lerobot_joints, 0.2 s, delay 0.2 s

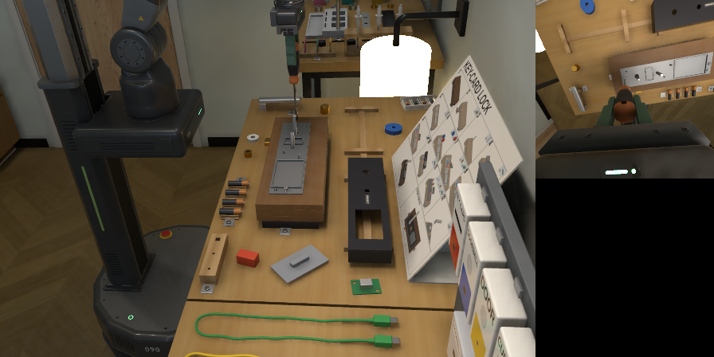R joints 1 21 97 0 62 4, 462 -72 250, 0 0 -100, -9 -100 0, 31. Torso joints 486. Camera 584 -1263 721, -14 81 -56, 99 12 -8
{"j1.pos": 1.1, "j2.pos": 20.9, "j3.pos": 96.8, "j4.pos": 0.3, "j5.pos": 62.1, "j6.pos": 4.0, "grip.pos": 28, "t1.pos": 486.0}

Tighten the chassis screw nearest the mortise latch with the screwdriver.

{"j1.pos": 0.9, "j2.pos": 20.8, "j3.pos": 97.1, "j4.pos": -0.1, "j5.pos": 62.1, "j6.pos": -48.5, "grip.pos": 20, "t1.pos": 486.0}
